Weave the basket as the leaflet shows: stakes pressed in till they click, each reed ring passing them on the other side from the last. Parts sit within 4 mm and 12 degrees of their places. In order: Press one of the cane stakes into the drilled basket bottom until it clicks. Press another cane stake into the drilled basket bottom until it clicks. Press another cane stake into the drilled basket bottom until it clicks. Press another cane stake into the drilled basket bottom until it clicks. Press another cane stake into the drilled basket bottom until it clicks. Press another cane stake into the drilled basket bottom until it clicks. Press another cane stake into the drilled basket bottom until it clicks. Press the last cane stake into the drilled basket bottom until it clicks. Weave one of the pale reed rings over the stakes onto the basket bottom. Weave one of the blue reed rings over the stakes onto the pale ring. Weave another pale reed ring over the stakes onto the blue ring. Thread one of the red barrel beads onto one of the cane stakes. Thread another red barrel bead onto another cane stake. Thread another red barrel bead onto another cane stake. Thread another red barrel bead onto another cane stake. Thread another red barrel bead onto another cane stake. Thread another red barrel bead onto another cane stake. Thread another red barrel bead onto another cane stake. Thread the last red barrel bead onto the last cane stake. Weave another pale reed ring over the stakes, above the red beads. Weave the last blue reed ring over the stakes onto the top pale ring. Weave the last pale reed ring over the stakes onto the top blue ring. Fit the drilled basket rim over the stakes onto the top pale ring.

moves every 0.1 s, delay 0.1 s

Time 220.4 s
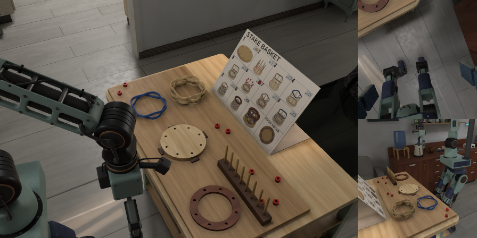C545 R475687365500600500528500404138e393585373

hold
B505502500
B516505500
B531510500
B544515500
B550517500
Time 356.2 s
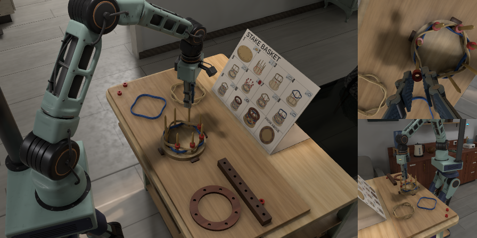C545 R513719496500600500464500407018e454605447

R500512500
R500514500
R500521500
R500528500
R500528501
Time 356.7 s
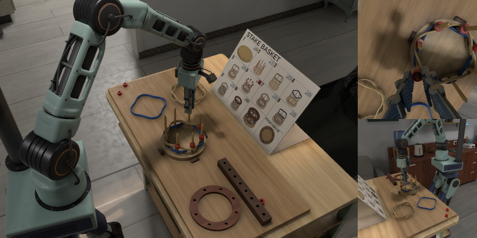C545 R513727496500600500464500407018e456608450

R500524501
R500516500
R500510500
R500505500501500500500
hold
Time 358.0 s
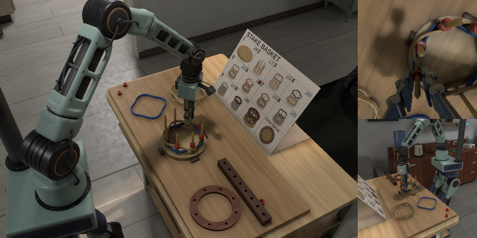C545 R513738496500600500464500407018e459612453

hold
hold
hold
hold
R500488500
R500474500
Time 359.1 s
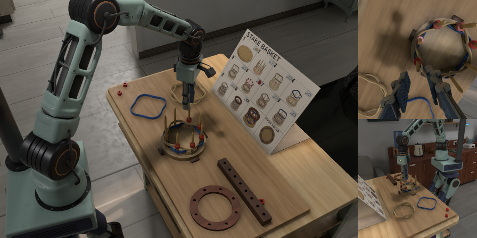C545 R510719498501600500464500407034e452605447

R457502532
R458510531
R458516531
R459519530
R460519529
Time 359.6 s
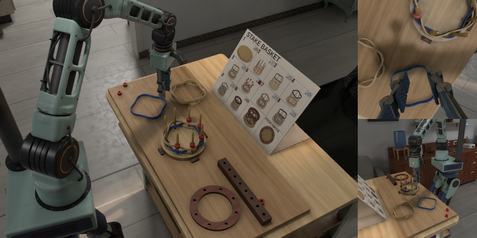C545 R488721515501600500464500407034e443606453

R459519530
R459520530
R459520530
R460519530
R460519530
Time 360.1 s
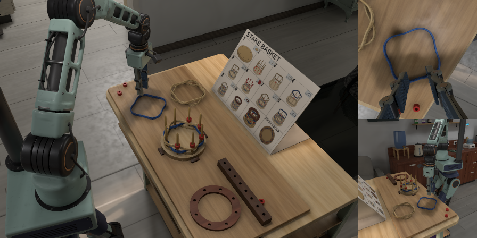C545 R466731531501600499464500407034e435613464

R460519529501500501500
R462518527
R465517525
R474513520
R483508513
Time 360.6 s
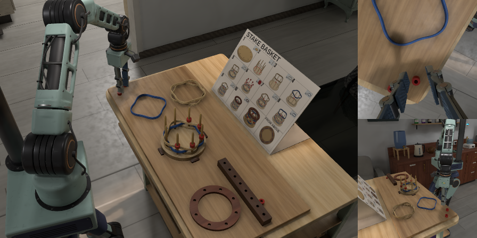C545 R445741546500600500464500407034e426624474

R492504506
hold
hold
hold
hold
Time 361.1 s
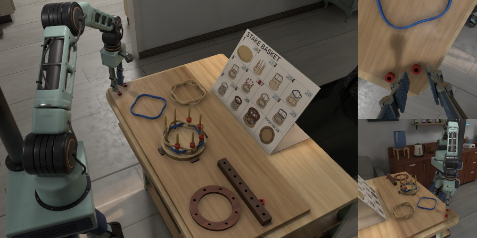C545 R441744550500600500464500407034e424627476

R501507501
R501514502
R501518501499500500500
R500518500
R500512500
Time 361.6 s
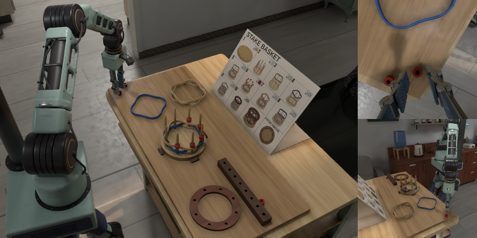C545 R441749550500600500465500407034e425630478

hold
hold
R500499500501500500466
hold
R500500500500500500500
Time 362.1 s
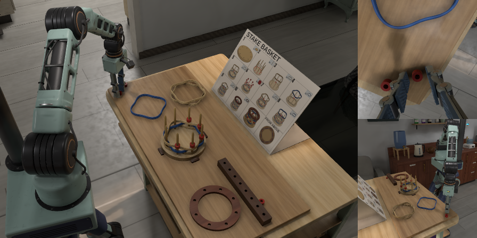C545 R441752550500600500465500406033e425632479

hold
hold
hold
hold
hold
R500492500
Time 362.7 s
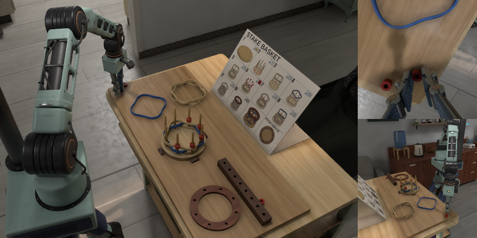C545 R441752550500600500465500406018e425632479

R502484498
R513476488
R526473477
R535473468
R537477465
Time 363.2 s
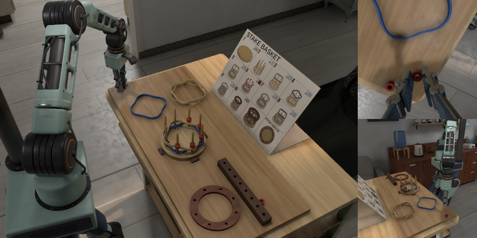C545 R447742545500600501464501407018e427623474

R538480465
R539480464
R539480464
R539480464
R538480465
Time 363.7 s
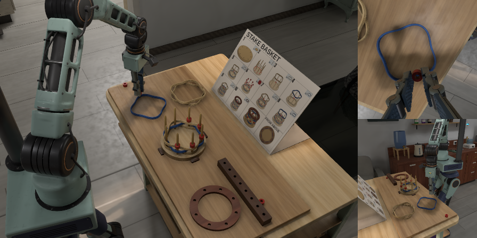C545 R467731526500600501464501407018e436610460

R538480465
R539479464
R538480464
R538483465
R535488468
